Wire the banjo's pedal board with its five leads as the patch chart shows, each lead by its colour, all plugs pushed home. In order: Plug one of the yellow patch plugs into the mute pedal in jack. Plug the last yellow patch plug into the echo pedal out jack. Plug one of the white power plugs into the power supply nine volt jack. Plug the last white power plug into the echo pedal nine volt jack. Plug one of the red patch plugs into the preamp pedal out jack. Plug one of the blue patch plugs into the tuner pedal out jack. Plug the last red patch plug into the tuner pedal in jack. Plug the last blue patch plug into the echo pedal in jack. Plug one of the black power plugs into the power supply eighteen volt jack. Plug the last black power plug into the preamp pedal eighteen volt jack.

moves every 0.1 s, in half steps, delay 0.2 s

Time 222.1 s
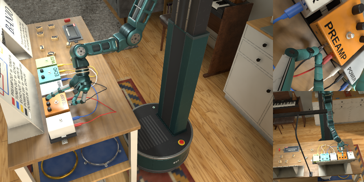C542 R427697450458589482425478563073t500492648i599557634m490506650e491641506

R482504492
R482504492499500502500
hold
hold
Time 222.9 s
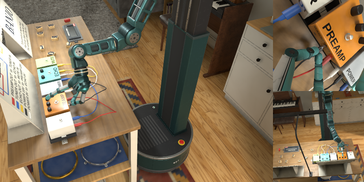C542 R426698449459589482425478562073t500492648i599557634m490506650e489640505

hold
hold
R472502489497500505500
R470500487
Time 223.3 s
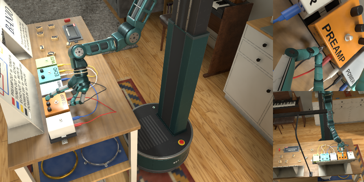C542 R426698449459589482425478562073t500492648i599557634m490506650e489640504

R467500486
R472504487
R470504487
R467504486
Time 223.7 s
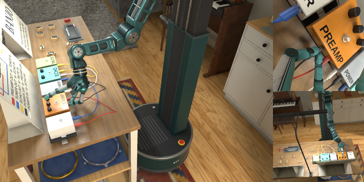C542 R425697449458589482425478562073t500492648i599557634m490506650e488639504

hold
hold
R472504489
R477504490499500504500
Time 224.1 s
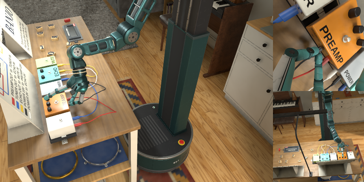C542 R425697449459589482425478562073t500492648i599557634m490506650e487639504

R481504490499500502500
R483504492498500501500
R488506493500500500500
R490506494500500500500
